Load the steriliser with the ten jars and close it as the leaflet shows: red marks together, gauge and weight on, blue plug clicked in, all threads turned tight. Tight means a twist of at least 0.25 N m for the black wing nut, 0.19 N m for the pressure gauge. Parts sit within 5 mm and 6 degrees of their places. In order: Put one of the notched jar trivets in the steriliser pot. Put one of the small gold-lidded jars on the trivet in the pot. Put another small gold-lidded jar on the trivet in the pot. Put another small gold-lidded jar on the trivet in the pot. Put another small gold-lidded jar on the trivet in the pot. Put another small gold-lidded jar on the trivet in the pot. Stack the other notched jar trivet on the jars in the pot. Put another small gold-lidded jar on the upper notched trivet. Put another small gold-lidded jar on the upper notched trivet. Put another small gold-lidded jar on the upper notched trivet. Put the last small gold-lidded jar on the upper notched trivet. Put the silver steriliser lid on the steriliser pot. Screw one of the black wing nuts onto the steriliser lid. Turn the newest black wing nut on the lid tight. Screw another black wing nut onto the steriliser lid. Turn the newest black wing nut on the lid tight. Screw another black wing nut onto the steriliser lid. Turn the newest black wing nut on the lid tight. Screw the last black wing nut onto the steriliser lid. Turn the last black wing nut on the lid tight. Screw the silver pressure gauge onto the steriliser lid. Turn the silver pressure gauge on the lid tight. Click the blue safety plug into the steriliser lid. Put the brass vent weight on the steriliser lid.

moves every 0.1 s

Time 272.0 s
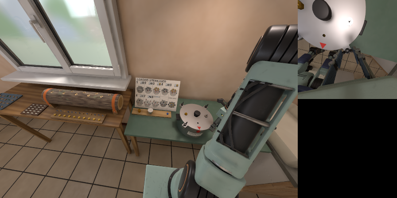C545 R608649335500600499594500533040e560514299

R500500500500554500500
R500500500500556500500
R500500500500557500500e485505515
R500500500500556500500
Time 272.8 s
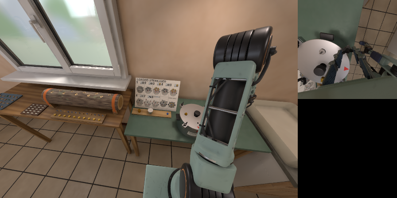C545 R608649336500600499520499402040e549519310

R500500500500556500500e484511516
R500500500500557500500
R500500500500556500500
R500500500500556500500
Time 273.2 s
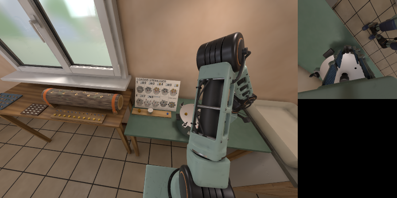C545 R608648336500600500439500420040e542524317

R500500500500557500500
R500501500500556500500e484516516
R500501500499555500500
R500501500499556500500
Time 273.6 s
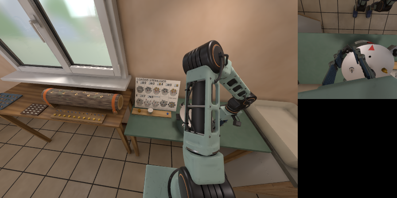C545 R608648336500600500400500494040e536530323

R500501500499556500500
R500501500499556500500
R500501500500556500500
R500501500500552500500e489518512
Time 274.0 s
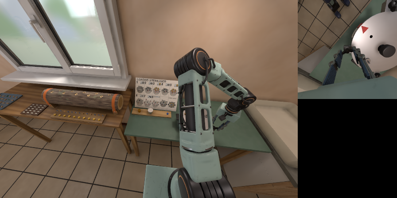C545 R608648336500600500430500571040e531537328

R500500500500533500500
hold
hold
hold
R500500500500500500510
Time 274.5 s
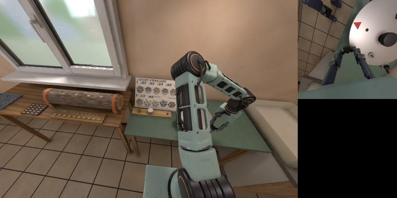C545 R608648336500600500444500583040e529540330

hold
hold
hold
R500501500500486500500
